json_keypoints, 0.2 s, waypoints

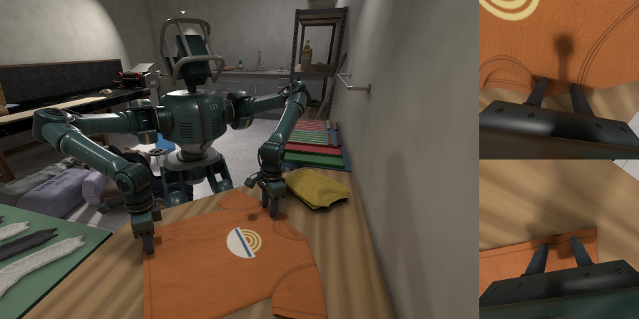R 486 -273 814, 1 -1 -100, -100 5 -1, 45. L 504 109 814, 1 0 -100, -100 6 -1, 45. Base. Camera 1012 -235 1300, -81 38 -44, 42 91 -1
{"right": {"points": [485.1, -271.3, 934.4, 518.5, -274.1, 814.7, 453.5, -270.9, 814.2]}, "left": {"points": [503.1, 108.5, 934.2, 471.5, 110.4, 813.9, 536.8, 106.8, 814.5]}, "base": [0.0, 0.0, 0.000]}

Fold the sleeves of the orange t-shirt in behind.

{"right": {"points": [485.3, -272.2, 930.4, 515.1, -274.9, 810.6, 457.1, -272.1, 810.2]}, "left": {"points": [504.1, 108.3, 930.2, 476.0, 110.3, 810.0, 534.3, 107.1, 810.5]}}
